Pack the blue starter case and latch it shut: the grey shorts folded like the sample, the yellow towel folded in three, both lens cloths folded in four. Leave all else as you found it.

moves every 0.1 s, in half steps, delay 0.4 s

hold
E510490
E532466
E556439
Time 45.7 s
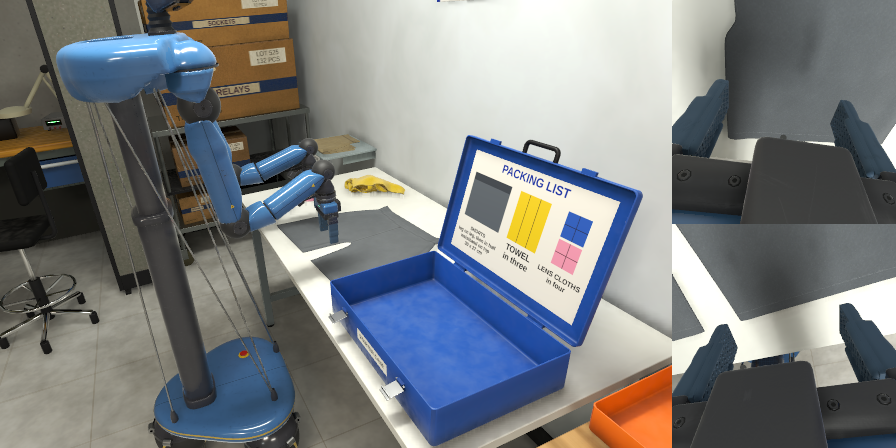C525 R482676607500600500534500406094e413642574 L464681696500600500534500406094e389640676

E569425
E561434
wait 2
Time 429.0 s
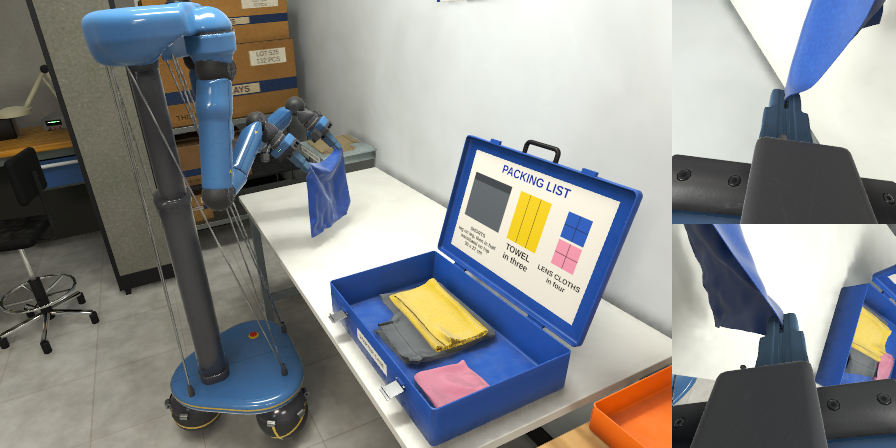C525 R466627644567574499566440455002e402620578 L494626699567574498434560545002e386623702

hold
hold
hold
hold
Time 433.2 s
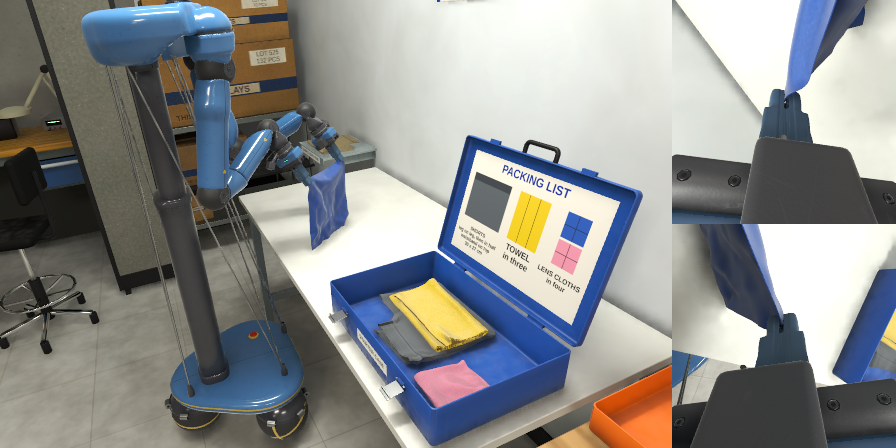C525 R467641641551586497577453457002e398620581 L496641701551586496423547543002e393621702

R528522487500500506500 L528522487500500506500
R526524486500500506500 L526522486500500506500
R526524488500500506500 L525524486500500506500
R524524488500500506500 L524524488500500506500
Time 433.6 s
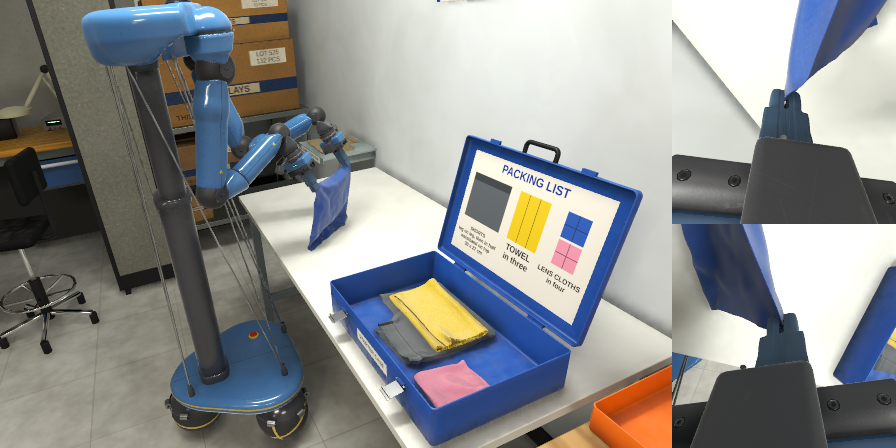C525 R474646638545589496580458457002e396621586 L503646697545589496420542543002e402619701

R525524486500500506500 L524524488500500506500
R524524488500500506500 L524524488500500506500
R521524489 L521524489
R518522492499500504500 L518520492499500504500
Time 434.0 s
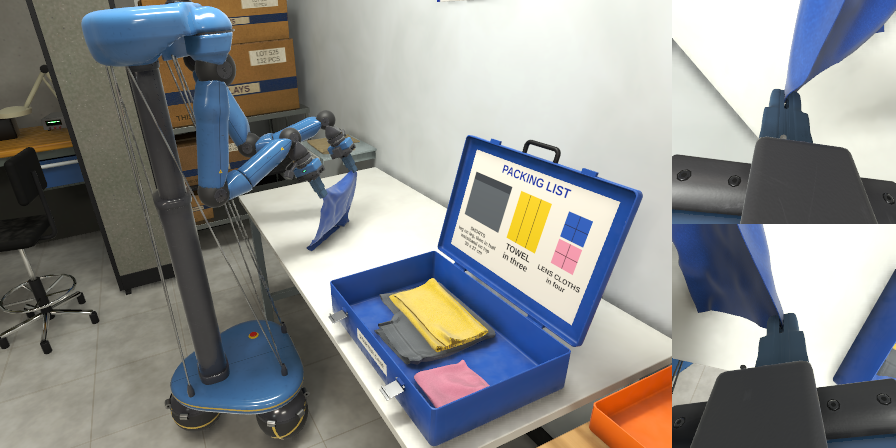C525 R480652635540591496582462457002e397622591 L509652694540591496418538543002e409616700

R511514493 L513514494
R506508496501500503500 L508508496
hold
L498500499
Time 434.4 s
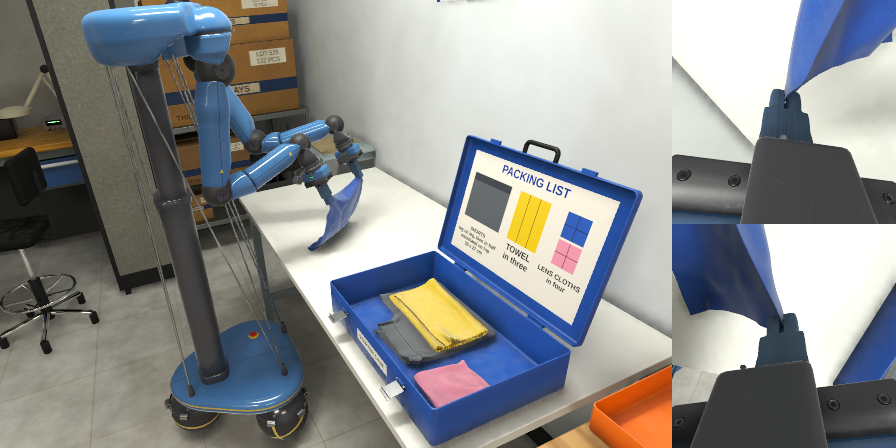C525 R485658632537593495583465457002e399623594 L514657692537593495417535543002e414613699

hold
hold
hold
hold
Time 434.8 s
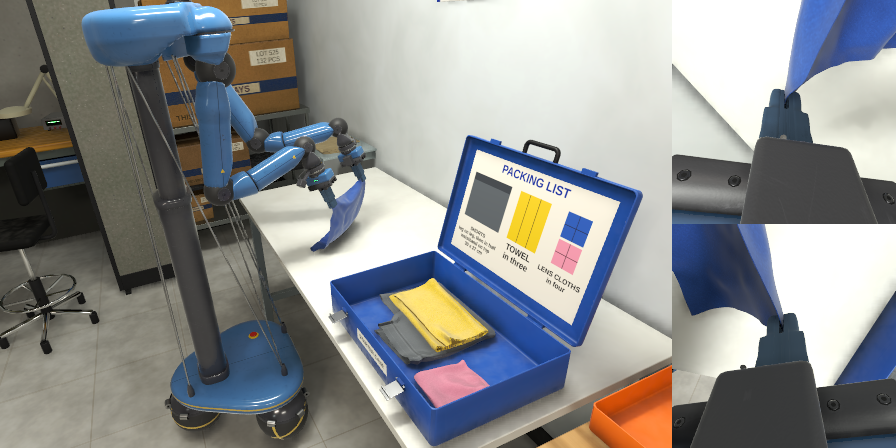C525 R487659632535593495584466457002e399623595 L516659691536593495416535543002e415613699

hold
hold
R503494499 L503494499
R505490498499502497500 L505490498
R508482496 L508482496501502498500
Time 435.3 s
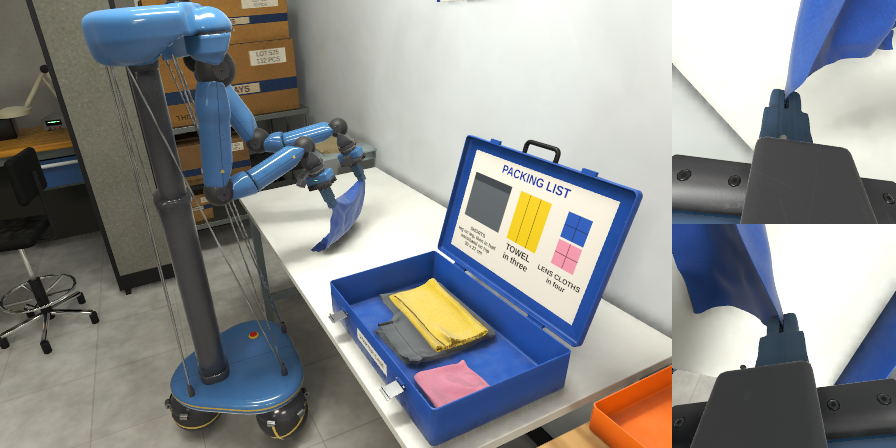C525 R487659632535593495584466457002e399623595 L516659691536593495416535543002e415613699

R509472493499500497500 L510472495
R512464492500500496500 L513464494500500496500
R514462492498500493500 L515462493500500496500
R514464492498500495500 L513464494500500496500
